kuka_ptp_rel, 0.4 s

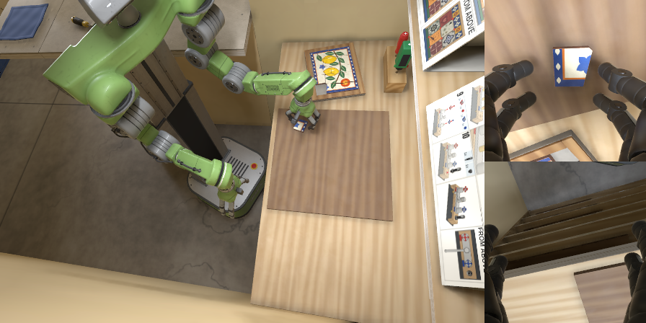R joints 0 -46 90 72 111 158 10, 392 -201 972, 0 0 -100, -19 98 0, 126, tips 18 -74 147, 18 74 147, -18 74 147, -18 -74 147. L joints 3 -23 67 74 108 161 108, 446 222 937, 0 1 -100, -100 -7 0, 63, tips 18 39 146, 18 -39 147, -18 -39 147, -18 39 147. Torso joints 746. Base. Camera 754 -343 2050, -35 23 -91, 82 54 -18

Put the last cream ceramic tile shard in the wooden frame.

R: PTP_REL {A1 0.10, A2 0.25, A3 -0.08, A4 -0.23, A5 0.07, A6 -0.04, A7 -0.05}
L: PTP_REL {A1 -0.49, A2 -0.75, A3 0.13, A4 0.66, A5 0.13, A6 0.17, A7 -0.43}
L: GRIP(63.0)
